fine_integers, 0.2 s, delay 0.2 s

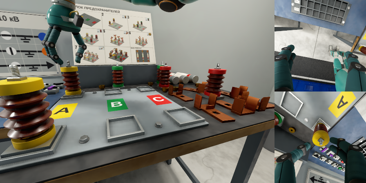R 635 -9 143, 17 10 -98, -54 84 -1, 48, tips 0 -33 145, 12 32 147, -12 32 147. L 478 406 298, 0 0 -100, 0 -100 0, 126, tips 0 75 145, 12 -74 147, -12 -74 147. Base. Camera 180 -43 145, 85 -44 -29, -46 -89 0
63484,-880,14315,-8292,28347,718,4819,0,-3343,14499,1151,3199,14653,-1152,3174,14661,47784,40590,29802,-31401,-18,63,12610,0,7513,14545,1151,-7404,14655,-1152,-7404,14655,0,0,0

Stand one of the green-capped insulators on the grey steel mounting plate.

65642,-8342,18280,-8518,28292,746,5711,0,-3765,14502,1152,3650,14653,-1152,3691,14661,47765,40565,29829,-31400,-18,56,12610,0,7514,14545,1152,-7404,14656,-1151,-7404,14655,12,-12,-4
